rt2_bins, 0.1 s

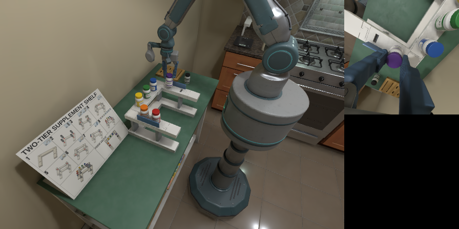R 535 25 242, 0 0 -100, 96 29 0, 34. Base. Camera 124 814 844, 29 -63 -72, -89 -45 4

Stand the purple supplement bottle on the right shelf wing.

0 128 128 125 128 128 128 187 128 128 128
